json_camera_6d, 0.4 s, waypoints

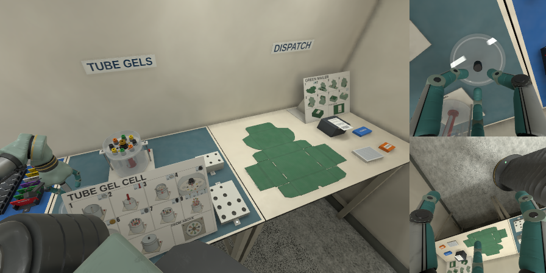R 542 217 61, 0 76 64, -84 -35 41, 142, tips 0 -82 147, 71 41 147, -71 41 147. L -526 214 668, 0 77 64, -95 21 -24, 40, tips 0 29 147, 24 -14 146, -24 -14 146. Base. Head 33 40. Camera 1550, 0 -76 -65
{"right": {"position": [0.542, 0.217, 0.061], "rotation": [-0.542, 0.541, -0.643, -0.841, -0.350, 0.413], "gripper": 0.142, "thumb": [0.000, -0.082, 0.147], "index": [0.071, 0.041, 0.147], "middle": [-0.071, 0.041, 0.147]}, "left": {"position": [-0.526, 0.214, 0.668], "rotation": [0.320, 0.609, -0.725, -0.947, 0.208, -0.244], "gripper": 0.040, "thumb": [0.000, 0.029, 0.147], "index": [0.024, -0.014, 0.146], "middle": [-0.024, -0.014, 0.146]}, "base": [0.000, 0.000, 0.000], "head": [0.572, 0.701]}

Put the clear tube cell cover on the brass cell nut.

{"right": {"position": [0.542, 0.216, 0.061], "rotation": [-0.542, 0.541, -0.643, -0.841, -0.351, 0.413], "gripper": 0.142, "thumb": [0.000, -0.082, 0.147], "index": [0.071, 0.041, 0.147], "middle": [-0.071, 0.041, 0.147]}, "left": {"position": [-0.526, 0.240, 0.690], "rotation": [0.320, 0.611, -0.724, -0.947, 0.207, -0.245], "gripper": 0.040, "thumb": [0.000, 0.029, 0.147], "index": [0.024, -0.015, 0.146], "middle": [-0.024, -0.014, 0.146]}, "base": [0.000, 0.000, 0.000], "head": [0.571, 0.700]}
